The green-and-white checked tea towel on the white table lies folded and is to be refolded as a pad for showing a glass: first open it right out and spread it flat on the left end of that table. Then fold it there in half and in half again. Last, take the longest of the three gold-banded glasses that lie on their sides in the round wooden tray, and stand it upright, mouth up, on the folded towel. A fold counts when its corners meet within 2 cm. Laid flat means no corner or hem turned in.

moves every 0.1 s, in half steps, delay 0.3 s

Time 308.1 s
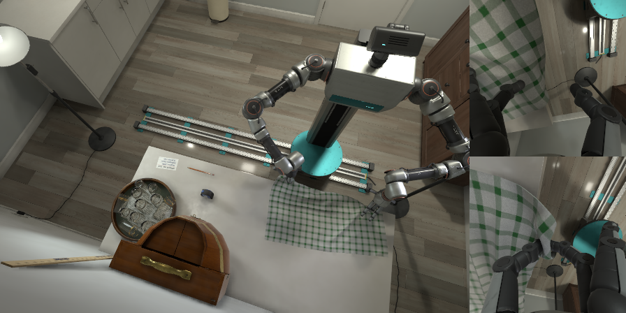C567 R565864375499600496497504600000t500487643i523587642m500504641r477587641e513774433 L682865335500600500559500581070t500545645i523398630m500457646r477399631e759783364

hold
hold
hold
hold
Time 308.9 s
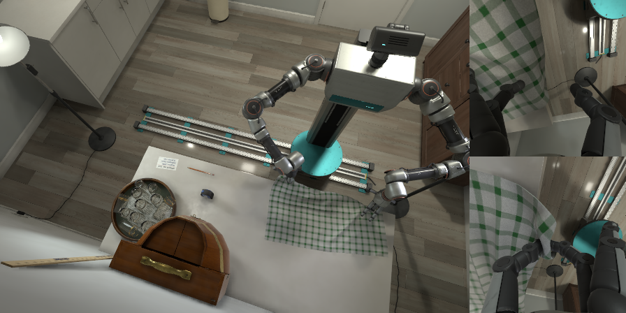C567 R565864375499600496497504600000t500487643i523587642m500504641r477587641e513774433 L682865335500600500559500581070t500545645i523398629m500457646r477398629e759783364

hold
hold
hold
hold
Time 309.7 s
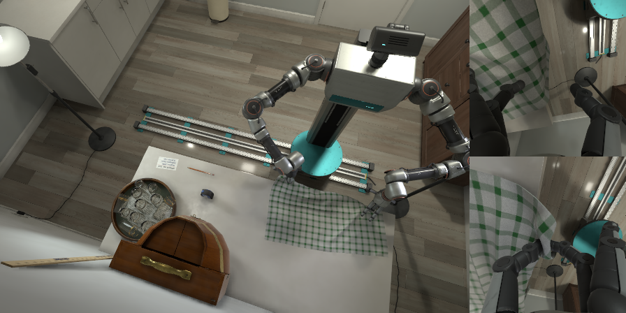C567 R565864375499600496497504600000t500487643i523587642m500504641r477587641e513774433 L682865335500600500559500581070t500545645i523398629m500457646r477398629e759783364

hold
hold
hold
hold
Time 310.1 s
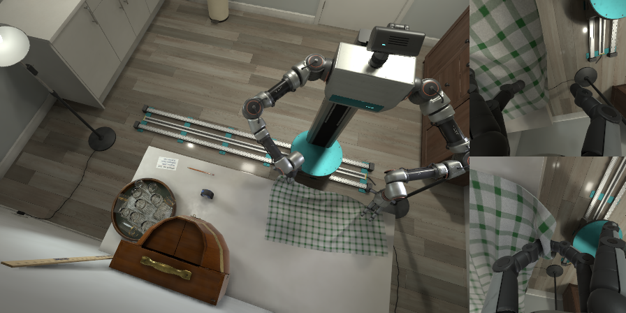C567 R565864375499600496497504600000t500487643i523587642m500504641r477587641e513774433 L682865335500600500559500581070t500545645i523398629m500457646r477398629e759783364

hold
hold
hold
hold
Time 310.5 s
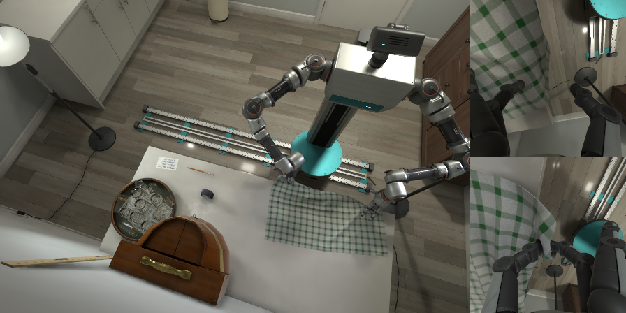C567 R565864375499600496497504600000t500487643i523587642m500504641r477587641e513774433 L682865335500600500559500581070t500545645i523398629m500457646r477398629e759783364

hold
Rt500521489i500503498m500476486r500503498
Rt500508496i500504497m500491496r500504497
Rt500485502i500510492m500519505r500511492
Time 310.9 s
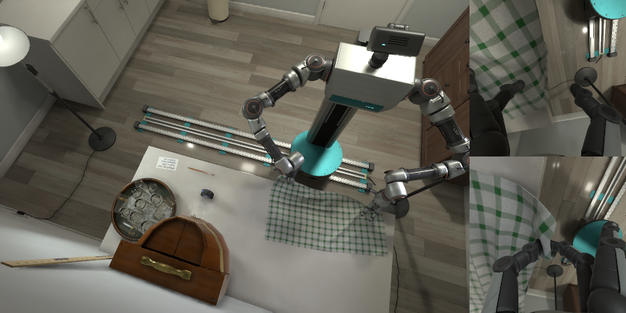C567 R565864375499600496497504600000t500487643i523587642m500504641r477587641e513774433 L682865335500600500559500581070t500545645i523398629m500457646r477398629e759783364

Rt500470502i500515488m500537506
Rt500467501i500515488m500542505
Rt500476501i500512490m500527502
Rt500488500r500504496
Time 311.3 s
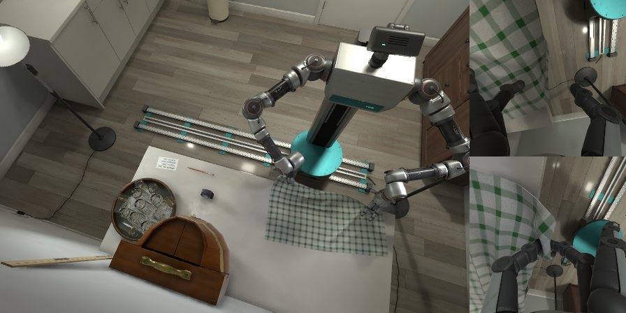C567 R565864375499600496497504600009t500483644i523589640m500510643r477591639e513774433 L682865335500600500559500581070t500545645i523398629m500457646r477398629e759783364

Rt500496500i500504496m500502500r500504496
Ri500504496
Rr500507494
Ri500504496
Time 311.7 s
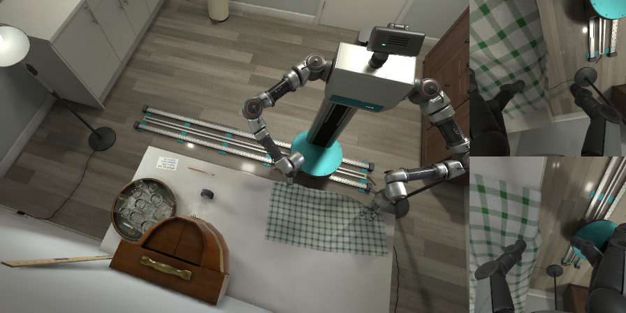C567 R565864375499600496497504600070t500456645i523599632m500543647r477597634e513774433 L682865335500600500559500581070t500545645i523398629m500457646r477398629e759783364

hold
Rr500502498
hold
R499494498502498499500i500504496 L498494497500494500500e498492497
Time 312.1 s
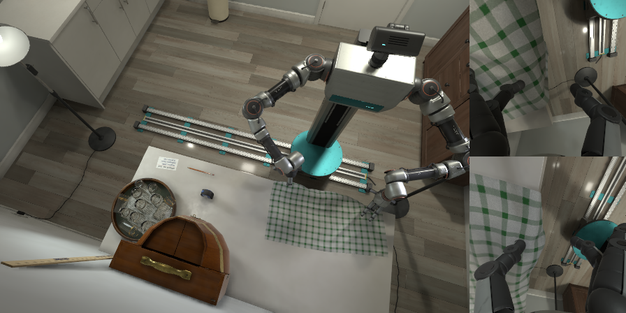C567 R565864375499600496497504600070t500456645i523599633m500543647r477603629e513774433 L682865335500600500559500581070t500545645i523398629m500457646r477398629e759783364

R498484497502494499500 L497484490501488502500e500488496
R497472490503490501500 L495472480503480505500e500486496
R497460488503488501500i500504496 L495462473502472508500
R496452486502486499500 L493456469503468510500
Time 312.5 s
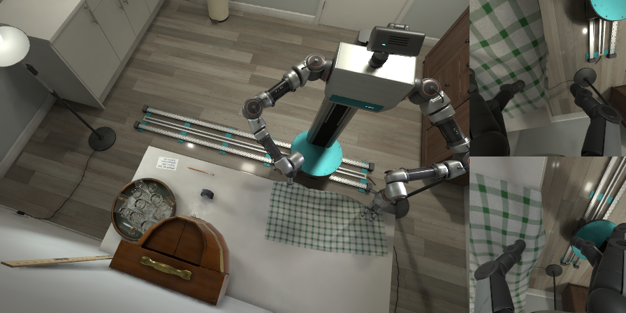C567 R565863375500600497495503600070t500456645i523598633m500543647r477603629e513773433 L681863334499600501556500583070t500545645i523398629m500457646r477398629e759782363

R495454484502486499500 L493454469503466510500
R494456483503486501500 L492454467503466510500
R494458478503486501500i500504496 L494456466505468509500
R493462474501484502500e508474483 L494460466501468509500
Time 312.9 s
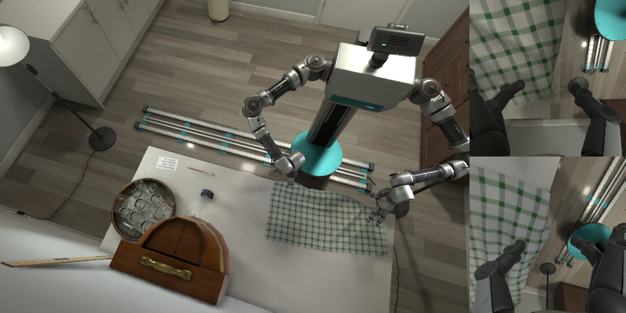C567 R564853372500600499485501599070t500456645i523598633m500543647r477603629e512768432 L680854328492600502535501594070t500545645i523398629m500457646r477398629e760779363

R494464471497482507500 L495464468497468511500
R495468465491480512500 L496470474494468513500
R495472461489478513500i500504496 L497474476491470512500
R493474458488476514500 L497476476491470512500
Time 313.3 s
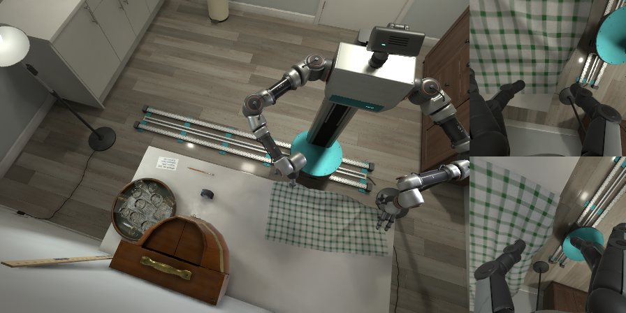C567 R563846367499600499474500597070t500456645i523598633m500543647r477603629e513765430 L678846321486599501513501599070t500545645i523398629m500457646r477398629e761777362

R491476454489476516500 L496478474489470513500
R493478453489478516500 L496478474489470513500
R493478453488478514500i500504496 L498476473489470513500e514494508
R493478453488478514500 L496478474489470513500
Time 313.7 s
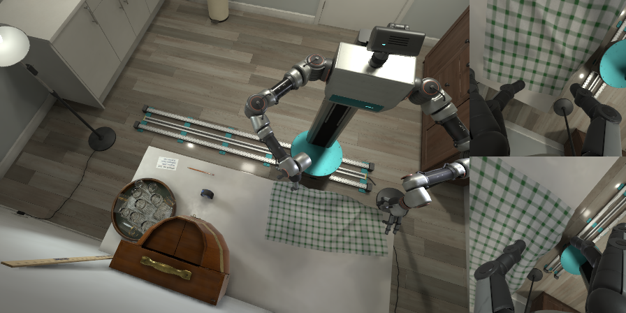C567 R561839358489599490458505591070t500456645i523598634m500543647r477603629e516760426 L677840316477597490489507599070t500545645i523398629m500457646r477398629e764776364

R493478453486478516500 L494478475489470513500
R493480453486478516500 L496478474489470513500
R491480454489478516500 L498478473491470512500
R491478454489476516500i500504497 L498478473491468512500
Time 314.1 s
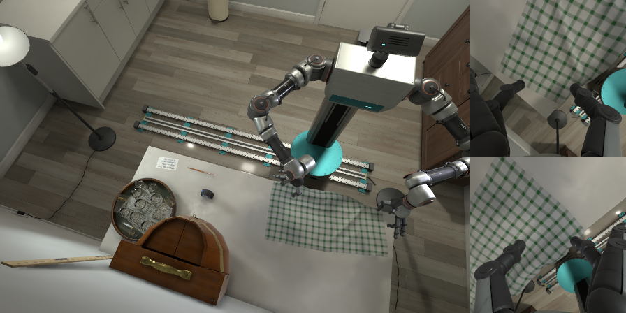C567 R559834347481596479442506582070t500456645i523597634m500543647r477603629e519756422 L677835309472593477465513593070t500545645i523398629m500457646r477398629e767776366

R493478453488476514500 L495478473489468513500
R491480454488478514500 L494478475489470513500
R491480454486478516500i500504496 L494478475489470513500
R491478454486478516500 L495478473488470512500
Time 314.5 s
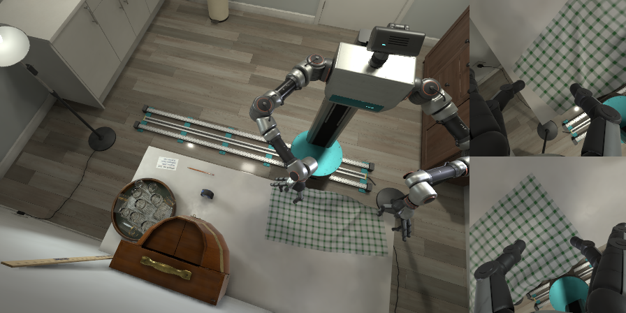C567 R557829337475591466428506569070t500456645i523598633m500543647r477603629e522754419 L676830303470588463443515581070t500545645i523398629m500457646r477398629e768777367

R493478453488478514500i500504497 L496480474488470512500
R493480453488476514500 L494478475489470513500e491508496
R491480454488476514500 L495478473489470513500e486506492
R491478454488478514500i500501499e509486492 L495478473489468513500
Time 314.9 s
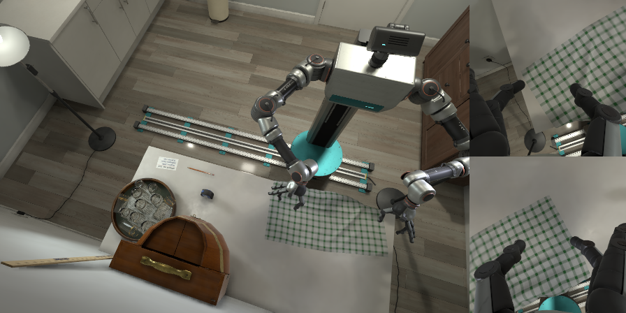C567 R555824325472583452416502553070t500456645i523599632m500543647r477603629e524751416 L675824296473581448423514562070t500545645i523398629m500457646r477398629e766781367

R491478454488478514500e509486492 L493478474489468513500
R492480460489480513500e506496494 L495482477492474510500
R493488469492486510500 L497486483492480507500
R496492482494490506500 L498490489496488505500
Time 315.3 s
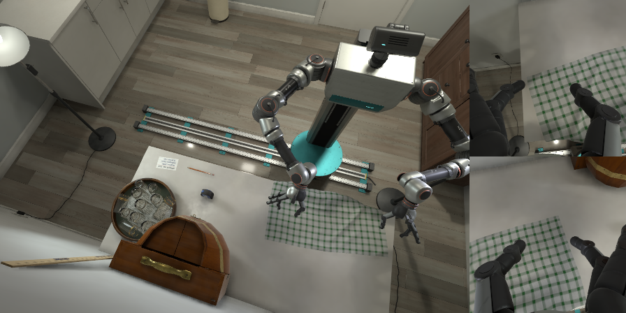C567 R554819314473575440407496538070t500456645i523603629m500543647r477603629e526749415 L674819290479574436409509540070t500545645i523398629m500457646r477398629e762782365

hold
R500498500498500501500
hold
hold
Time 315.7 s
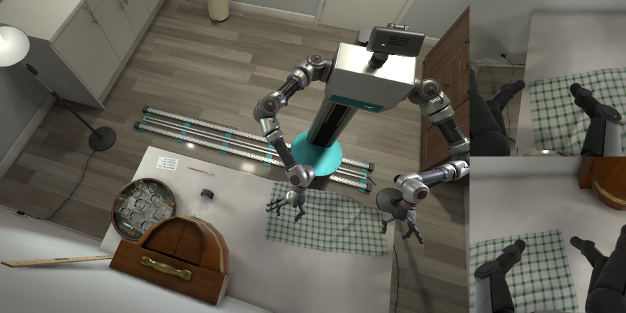C567 R553817309474571435405493530070t500456645i523602629m500543647r477603629e527749414 L674817287483571432405507531070t500545645i523398629m500457646r477398629e760784364

R500504500 L499504498
R500514500e500512500 L500512500e498514501
R500526500e500526500 L498524501e500528500
R500536500e498538501 L500538500e500538500
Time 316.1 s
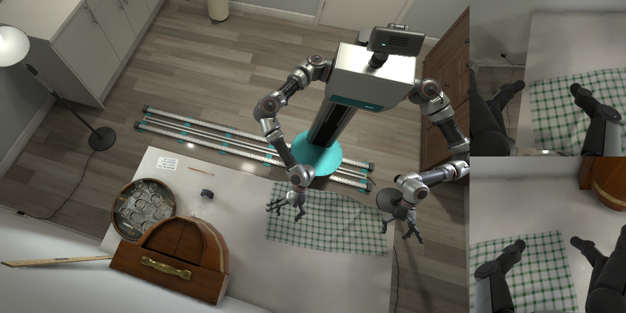C567 R553817309473571435405493531070t500456645i523602629m500543647r477603629e527749414 L674817287483571432405507531070t500545645i523398629m500457646r477398629e760784364

R499546498e500542500 L499546498e500542500
R499552498e502546499 L500550500e501546502
R500548500e500546500 L500550500e501546502
R501542502e498542501 L500544500e500542500
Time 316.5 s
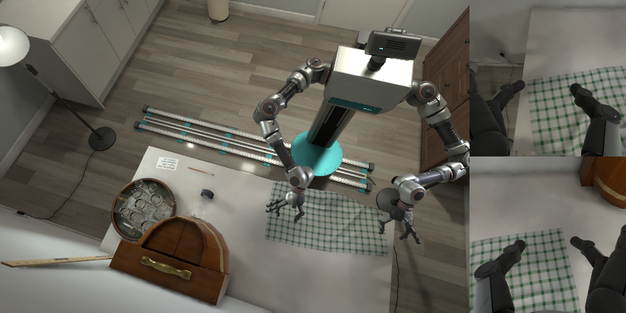C567 R553824309473571435405493531070t500456645i523602629m500543647r477603629e527754414 L674824287483571432405507531070t500545645i523398629m500457646r477398629e760789364

R501540502e500540500 L500540500e500542500
R500544500e500542500 L500542500e500544500
R500542500e500544500 L500544500e500544500
R500544500e500544500 L500546500e500544500
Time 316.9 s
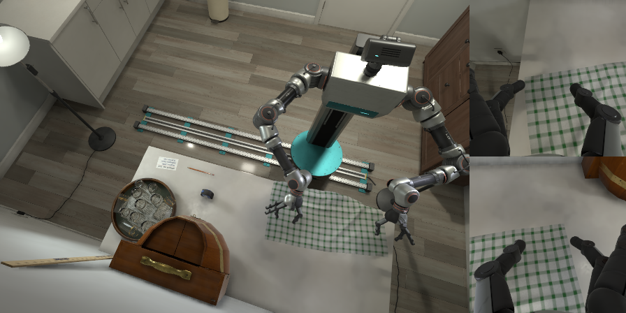C567 R553836309473571435405493531070t500456645i523602629m500543647r477603629e527767414 L674835287483571432405507531070t500545645i523398629m500457646r477398629e760802364

R500542500e500542500 L500542500e500542500
R500542500e500542500 L500540500e500542500
R500540500e500542500 L500540500e500542500
R500540500e500542500 L500542500e500542500
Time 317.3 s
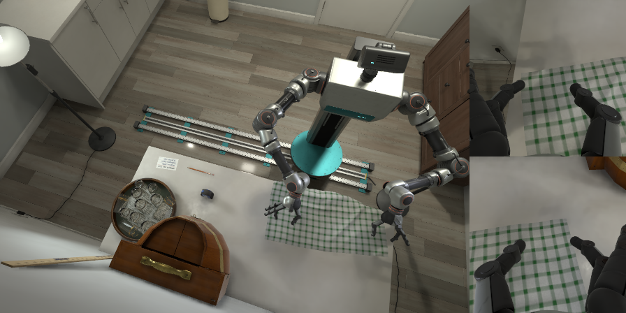C567 R553844309473571435405493531070t500456645i523602629m500543647r477603629e527774414 L673844287483571432405507531070t500545645i523398629m500457646r477398629e760809364

R500540500e500542500 L500542500e500540500
R500538500e498538501 L500536500e500538500
R500528500e498532501 L500526500e502532499
R500514500e499520503 L498514501e501520497
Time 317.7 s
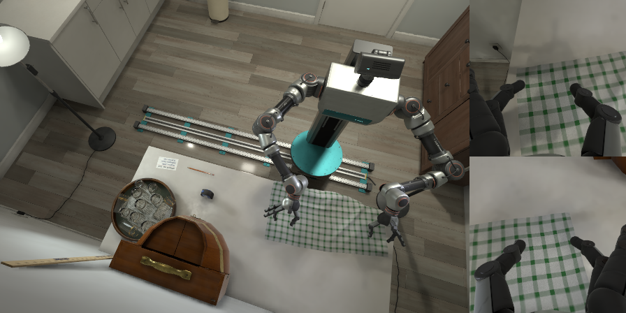C567 R553853309473571435405493531070t500456645i523602629m500543647r477603629e527783414 L673853287483571432405507531070t500545645i523398629m500457646r477398629e760818364

hold
hold
hold
hold
